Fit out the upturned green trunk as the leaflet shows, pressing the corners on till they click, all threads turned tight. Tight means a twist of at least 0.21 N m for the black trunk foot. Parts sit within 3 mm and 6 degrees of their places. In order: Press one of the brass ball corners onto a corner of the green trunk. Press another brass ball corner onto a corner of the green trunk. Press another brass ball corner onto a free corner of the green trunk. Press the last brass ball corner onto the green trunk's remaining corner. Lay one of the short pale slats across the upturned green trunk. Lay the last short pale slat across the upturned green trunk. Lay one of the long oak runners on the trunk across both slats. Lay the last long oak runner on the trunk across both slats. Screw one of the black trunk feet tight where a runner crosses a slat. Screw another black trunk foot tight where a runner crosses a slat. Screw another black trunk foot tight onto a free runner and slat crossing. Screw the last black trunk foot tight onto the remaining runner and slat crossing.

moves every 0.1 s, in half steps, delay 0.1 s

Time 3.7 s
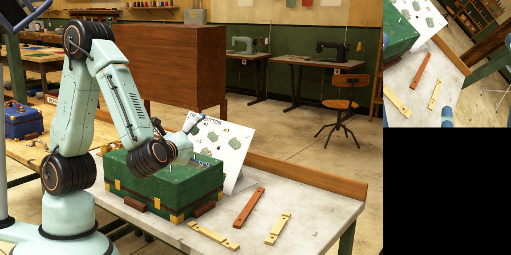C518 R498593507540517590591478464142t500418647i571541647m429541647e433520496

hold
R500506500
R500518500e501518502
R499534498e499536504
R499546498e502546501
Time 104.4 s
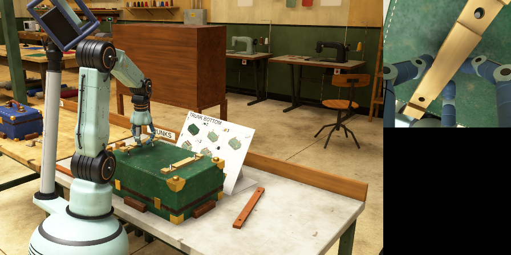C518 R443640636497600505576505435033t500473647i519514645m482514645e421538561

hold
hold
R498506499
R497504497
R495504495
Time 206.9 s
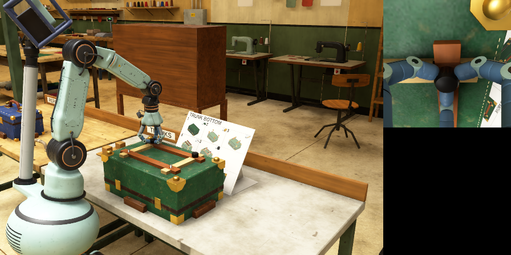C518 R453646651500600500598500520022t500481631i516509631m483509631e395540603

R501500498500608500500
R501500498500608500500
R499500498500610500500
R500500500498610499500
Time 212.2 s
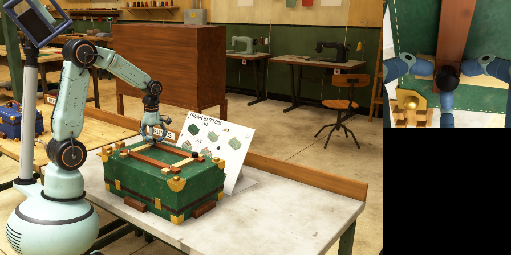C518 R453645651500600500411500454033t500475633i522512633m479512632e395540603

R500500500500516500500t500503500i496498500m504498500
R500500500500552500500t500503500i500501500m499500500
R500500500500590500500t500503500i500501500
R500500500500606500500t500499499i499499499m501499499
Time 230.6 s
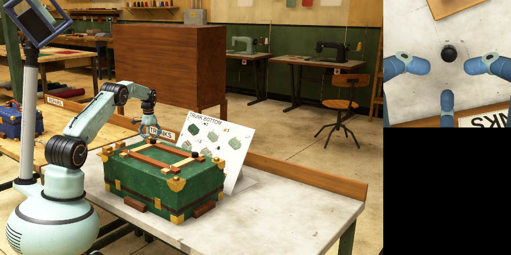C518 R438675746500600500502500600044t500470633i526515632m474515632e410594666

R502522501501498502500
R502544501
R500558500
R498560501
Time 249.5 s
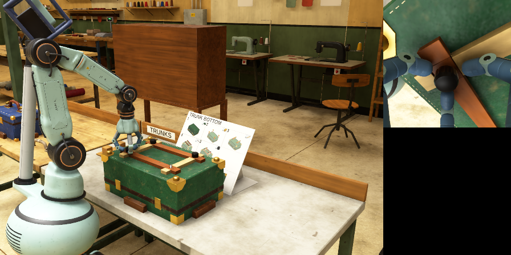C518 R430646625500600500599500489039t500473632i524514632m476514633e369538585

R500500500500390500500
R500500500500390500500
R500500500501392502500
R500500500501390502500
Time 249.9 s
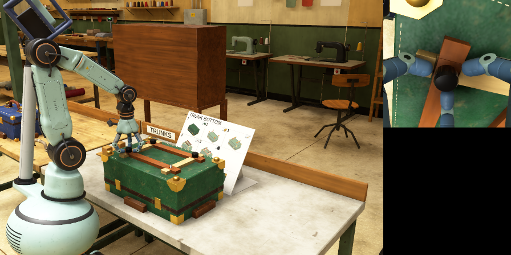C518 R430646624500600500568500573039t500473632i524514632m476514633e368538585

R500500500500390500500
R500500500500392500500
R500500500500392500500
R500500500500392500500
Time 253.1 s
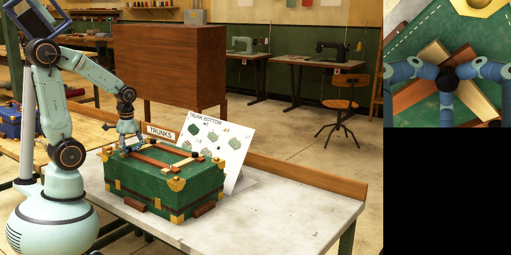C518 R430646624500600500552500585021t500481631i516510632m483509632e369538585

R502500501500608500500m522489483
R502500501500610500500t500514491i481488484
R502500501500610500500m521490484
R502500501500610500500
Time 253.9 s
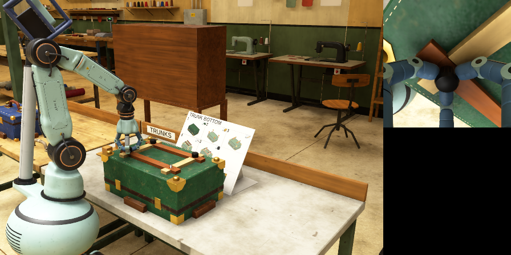C518 R430646624500600500580500440021t500481631i516510632m483509632e369538585

R502500501500608500500
R502500501499610498500i482487485
R502500501498610499500
R502500501498610501500
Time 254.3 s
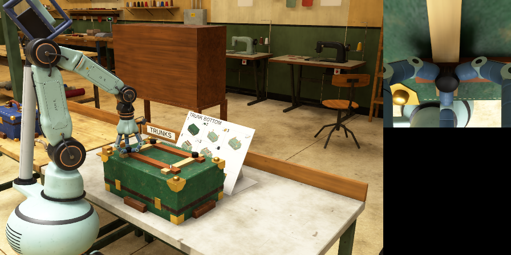C518 R430646624500600500519500402021t500481631i516510632m483509632e369538585

R502500501500610500500
R502500501499610498500
R502500501499602498500m521490484
R502500501500562500500
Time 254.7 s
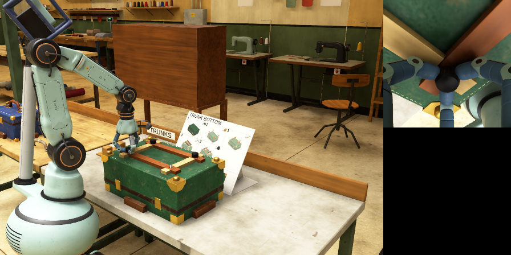C518 R430646624500600500434500425021t500481631i516510632m483509632e369538585

hold
Rm521491484
R502500499500500500500
Rt500510494i486490489m517493489
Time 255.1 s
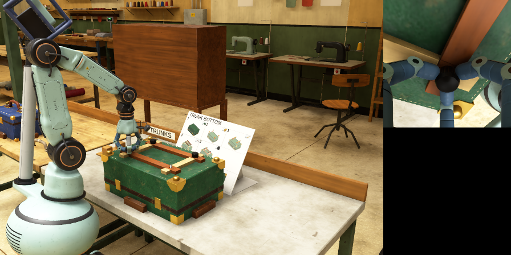C518 R430646624500600500427500432021t500481631i516510632m483509632e369538585

Rt500503498i495496497m506497497
R502498501500496500500t500499500i501500500m499500500
R501498502500492500500t500497500i503502500m497501500
R501498502500484500500t500495500i504502500m496502500
R500500500500448500500t500492501i506503500m494504500
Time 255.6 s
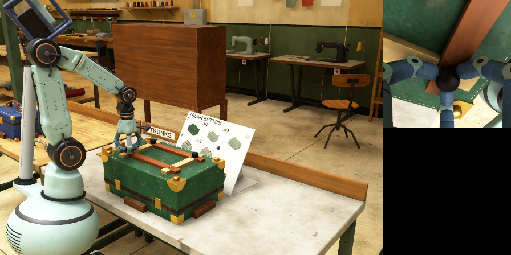C518 R430646625500600500428500430025t500480632i518511632m482510633e369538585

R500500500500410500500t500494501
R500500500500394500500m497502500
R500500500500392500500i501500500
R500500500501392502500
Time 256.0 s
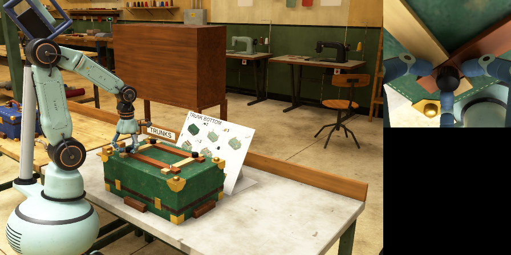C518 R430646625500600500478500402038t500473633i523514632m476513633e369538585

R500500500501390502500
R500500500500390500500
R500500500502390499500
R500500500500390500500
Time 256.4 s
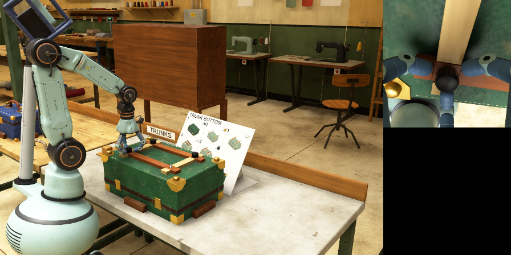C518 R430646625500600500558500418039t500472633i524514632m476513633e369538585

R500500500500390500500
R500500500501392502500
R499500498501392502500
R500500500500392500500
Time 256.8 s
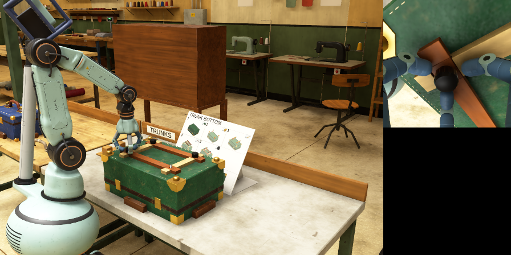C518 R430646625500600500599500488039t500472633i524514632m476513633e369538585

R500500500500392500500
R500500500501390502500
R500500500501390502500
R500500500500390500500
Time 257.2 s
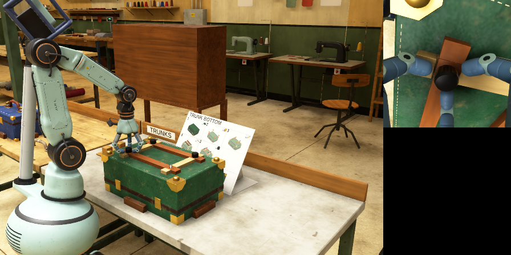C518 R430646625500600500568500573039t500472633i524514632m476513633e369538585

R500500500502390499500
R500500500500392500500
R500500500500390500500
R500500500501390502500
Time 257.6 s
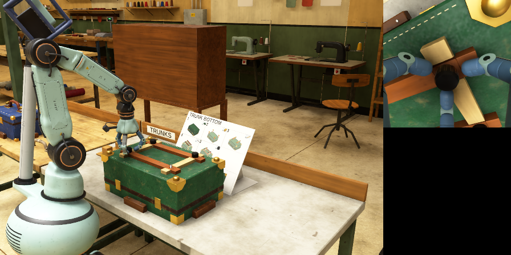C518 R430646624500600500502500600039t500472633i524514632m476513633e369538585

R500500500500392500500
R500500500500392500500
R500500500500392500500
R500500500500390500500
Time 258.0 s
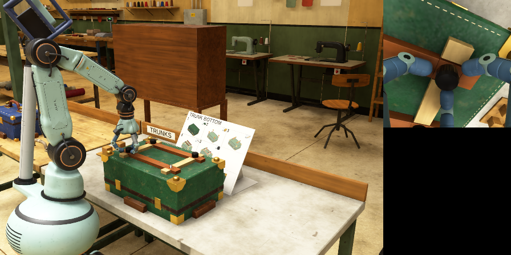C518 R430646625500600500420500561039t500472633i524514632m476513633e369538585

R500500500501390502500
R500500500501390502500
R500500500502400499500
R500500500502438499500
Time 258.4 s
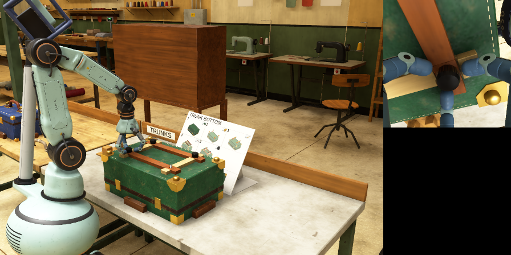C518 R430646625500600500402500482039t500472633i524514632m476513633e369538585

R500500500500478500500
hold
hold
R500500500500502500500t500506500i495497500m505497500
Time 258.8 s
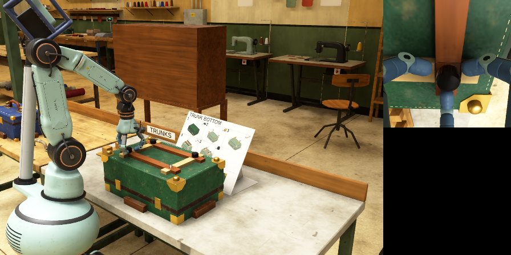C518 R430646625500600500407500464039t500472633i524514632m476513633e369538585

R500500500500504500500i491495500m509495500
R500500500500506500500i496498500m505498500
R500500500500514500500t500503500i496497500m505498500
R500500500500548500500t500502500i501500500m501500500
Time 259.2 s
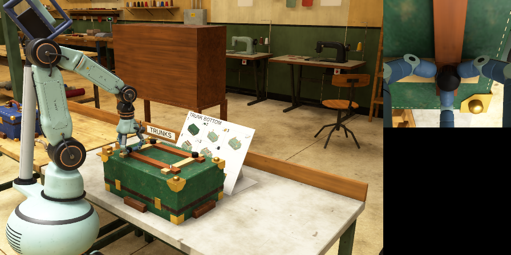C518 R430646625500600500406500466027t500478633i518511633m482510633e369538585

R500500500500582500500t500503500
R500500500500596500500t500504500
R500500500500600500500t500504497i491496495m507495495
R500500500498600501500t500512491i480489485m519488485
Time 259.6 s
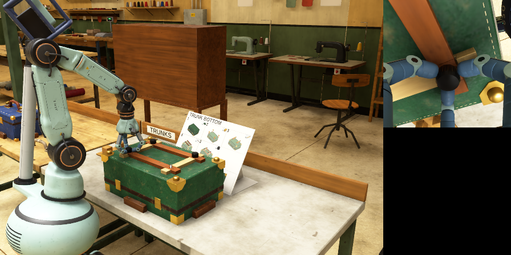C518 R431646625500600500404500528025t500481633i520511633m483511633e368538585

R500500500498600501500t500519485i472485475m526484475
R500500500499600498500
R500500500499602498500i475486478m525486478
R500500500500602500500t500517488i477486480m524487480
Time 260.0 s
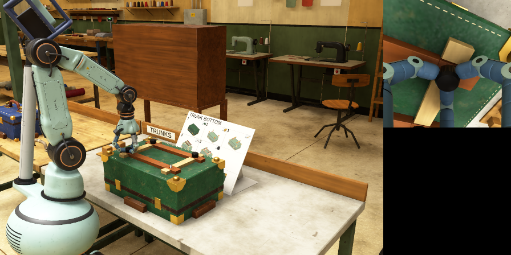C518 R430646624501600500450500587021t500481632i517510632m484509632e369538585

R501500502500600500500t500516489i478487482m523488482
R501500502500602500500t500515489i479487483m522489483
R501500502500602500500t500514490i480488484m521489484
R501500502500600500500t500513490i481489485m520490485
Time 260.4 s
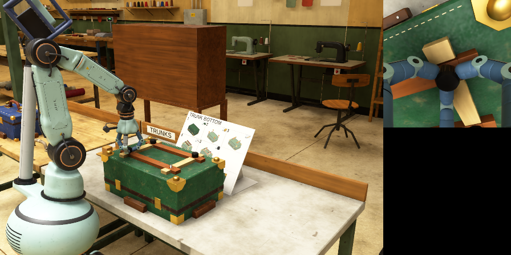C518 R430646624500600500516500599021t500481632i517509632m484509632e369538585

R501500502500602500500t500513491i481489486m519490486
R501500502500602500500i482489486m519491486
R501500502500600500500
R501500502500600500500i482490487
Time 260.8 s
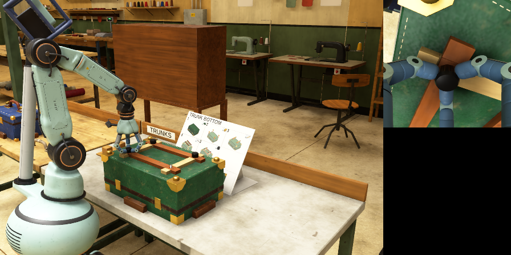C518 R430646624500600500585500552021t500481632i517509632m484508632e369538585

R501500502500602500500
R501500502500600500500
R501500504500600500500
R501500504498600501500
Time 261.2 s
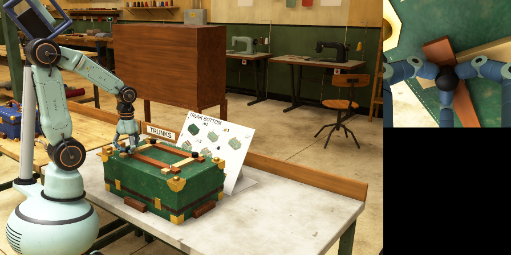C518 R430646624500600500599500487021t500481632i517509632m484508632e369538585

R501500504498598501500
R501500504499590498500i483489488m519492487
R502500501499582498500
R502500501500568500500
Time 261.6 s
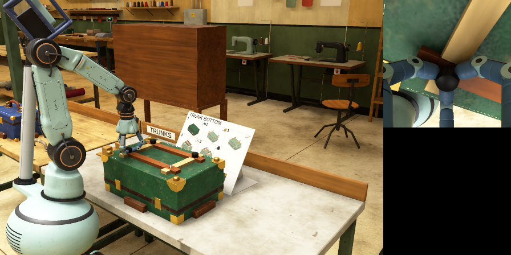C518 R430646624500600500565500424021t500481632i517509632m484508632e369538585

R503500503500558500500
R503500503500550500500
R502500501500542500500
R502500501500538500500
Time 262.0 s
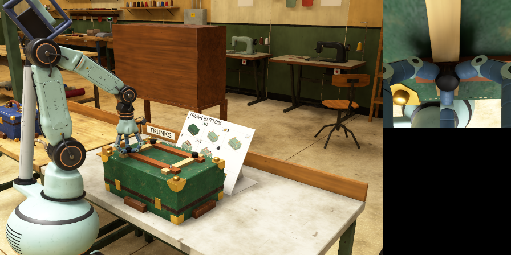C518 R430646624500600500524500403021t500481632i517509632m484509632e369538585

R502500501500532500500
R502500501500520500500t500512491i483489487m517491487
hold
hold
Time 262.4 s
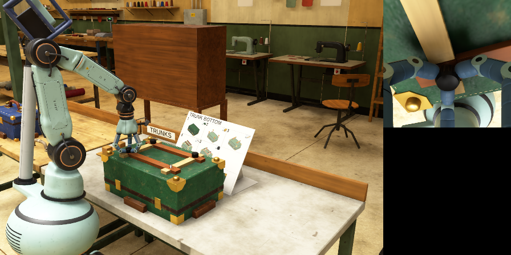C518 R430646624500600500501500400022t500481632i518508632m485510632e369538585

R504500501500530500500
R504500501500556500500
R502500501500540500500
R504500501500516500500t500513491i481492487m516488487
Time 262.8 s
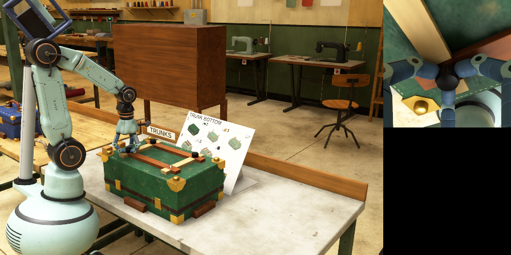C518 R430646624500600500481500402022t500481632i519507632m485511632e369538585

R504500501
hold
R504500501502504499500i480493487m515486487
R504500501502530499500
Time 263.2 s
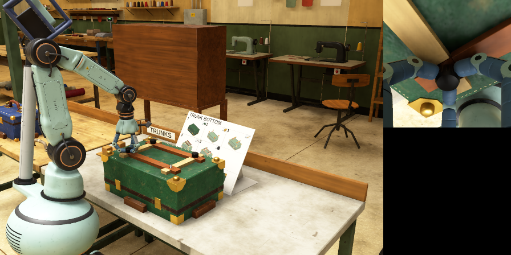C518 R430646624500600499474500403022t500481632i519506632m486512632e369538585

R504500501500554500500
R504500501500542500500
R502500501i479496487m514483486
hold
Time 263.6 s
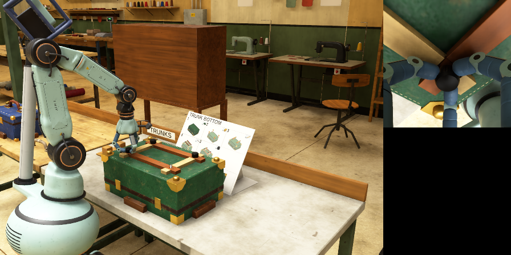C518 R430646624500600500450500414022t500481632i519504632m486513632e369538585

Ri479498488m513481487
R502500501500506500500
R502500501500532500500
R502500501500554500500t500512492i479499488m512481486
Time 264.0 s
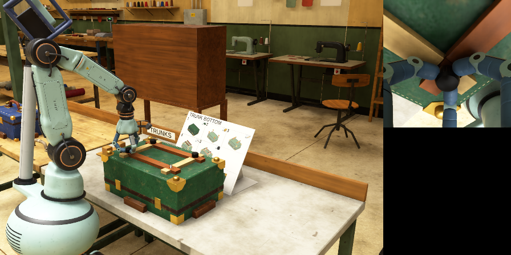C518 R430646624500600500447500415022t500481631i519505632m486513632e369538585

R502500499500540500500
R502500499500516500500t500511492i478501488
Rm512481486
Rm512480486
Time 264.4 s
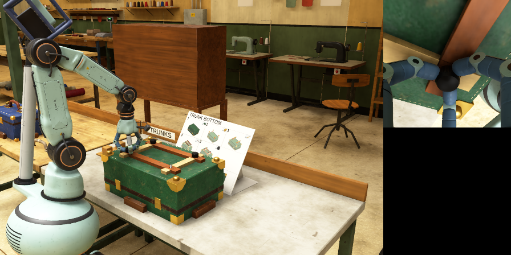C518 R430646624500600500427500431022t500482631i519505632m485512633e369538585

Rt500509494i486496491m512487489
Rt500503498i495499498m504495497
Rt500499500i501500500m500501500
Rt500497500i503501500m497502500
Rt500495500i504502500m495502500
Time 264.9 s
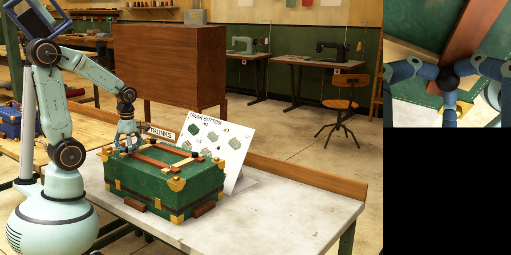C518 R430646624500600500427500432025t500480632i520507632m484514633e369538585

Rt500491501i506506500m492502500
Rt500494501i504505500m493500500
Rt500497501i502504500
Ri500502500m498499500
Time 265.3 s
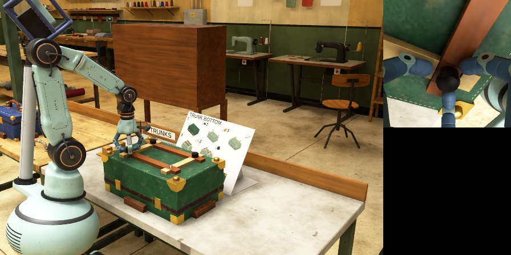C518 R431646624500600500427500432038t500473632i524512632m477515633e369538585

hold
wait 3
R500498500500498500500
R500498500500494500500
R500500500500486500500
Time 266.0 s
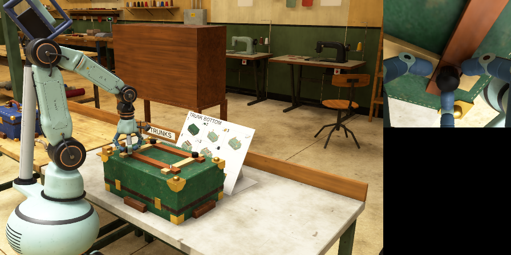C518 R431646624500600500428500431039t500473633i524513632m476514633e369538585

R500500500500458500500
R500500500500426500500
R500500500502412499500
R500500500502410499500
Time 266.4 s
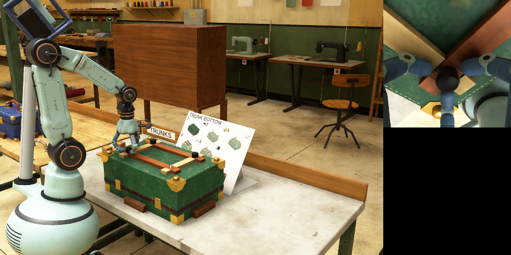C518 R431646624500600500461500408039t500473633i524513632m476514633e369538585

R500500500500412500500
R500500500501412502500
R500500500501408502500
R500500500500416500500
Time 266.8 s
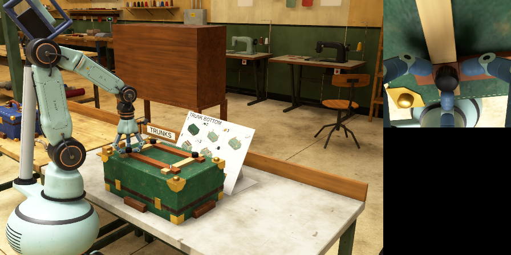C518 R431646624500600500536500407039t500473633i524513632m476514633e369538585

R500500500500450500500
R500500500500482500500
hold
hold
